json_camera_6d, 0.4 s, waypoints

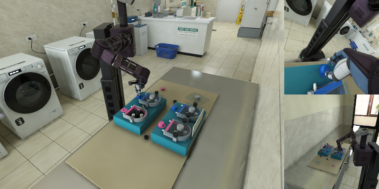R -22 -11 1093, 4 84 54, -25 -52 82, 22, tips 13 22 104, 20 57 105, 5 58 105, -8 34 54, -18 33 48. Base. Camera 691, -5 -84 -55
{"arm": {"position": [-0.022, -0.011, 1.093], "rotation": [-0.968, 0.168, -0.185, -0.246, -0.518, 0.819], "gripper": 0.022, "thumb": [0.013, 0.022, 0.104], "index": [0.020, 0.057, 0.105], "middle": [0.005, 0.058, 0.105], "ring": [-0.008, 0.034, 0.054], "little": [-0.018, 0.033, 0.048]}, "base": [0.000, 0.000, 0.000]}

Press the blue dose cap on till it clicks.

{"arm": {"position": [-0.022, -0.009, 1.094], "rotation": [-0.968, 0.169, -0.185, -0.246, -0.519, 0.819], "gripper": 0.029, "thumb": [0.012, 0.019, 0.104], "index": [0.019, 0.061, 0.105], "middle": [0.005, 0.060, 0.105], "ring": [-0.008, 0.034, 0.056], "little": [-0.018, 0.033, 0.049]}, "base": [0.000, 0.000, -0.001]}
